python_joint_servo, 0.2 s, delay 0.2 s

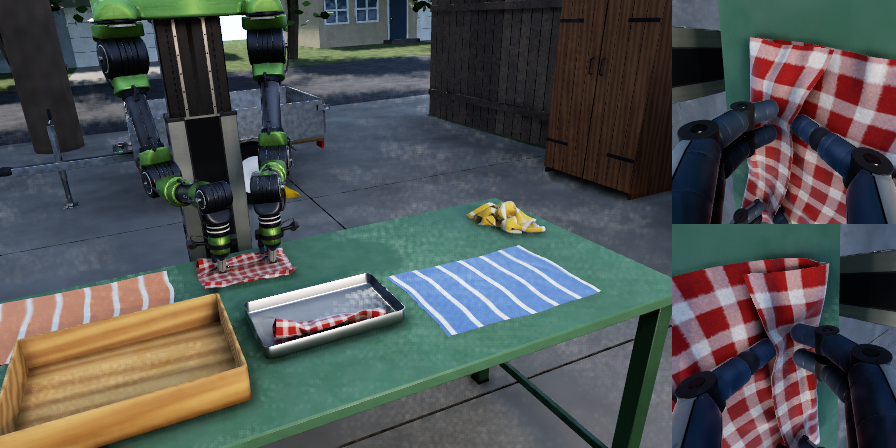R joints -18 14 86 -3 -97 -160, 459 -78 29, -59 0 -81, -81 5 58, 12, tips 0 -15 145, 12 14 146, -12 14 146. L joints -19 17 84 -1 -96 -161, 470 60 31, -58 0 -81, 81 0 -58, 11, tips 0 15 145, 12 -13 146, -12 -13 147. Torso joints 638. Base. Camera 1791 -231 673, -86 33 -39, 38 92 -5
right.servo_j([-0.315, 0.252, 1.506, -0.053, -1.696, -2.795])
right.gripper.move(0.012)
right.move_thumb(0.000, -0.015, 0.145)
right.move_index(0.012, 0.014, 0.146)
right.move_middle(-0.012, 0.014, 0.146)
left.servo_j([-0.336, 0.290, 1.458, -0.026, -1.676, -2.810])
left.gripper.move(0.011)
left.move_thumb(0.000, 0.015, 0.145)
left.move_index(0.012, -0.013, 0.146)
left.move_middle(-0.012, -0.013, 0.147)
torso.move(0.638)
base.move(0.000, 0.000, 0.000)

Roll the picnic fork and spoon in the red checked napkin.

right.servo_j([-0.314, 0.254, 1.506, -0.053, -1.699, -2.796])
right.gripper.move(0.016)
right.move_thumb(0.000, -0.016, 0.145)
right.move_index(0.012, 0.016, 0.146)
right.move_middle(-0.012, 0.016, 0.146)
left.servo_j([-0.335, 0.292, 1.461, -0.025, -1.681, -2.810])
left.gripper.move(0.016)
left.move_thumb(0.000, 0.017, 0.145)
left.move_index(0.012, -0.017, 0.146)
left.move_middle(-0.012, -0.016, 0.146)
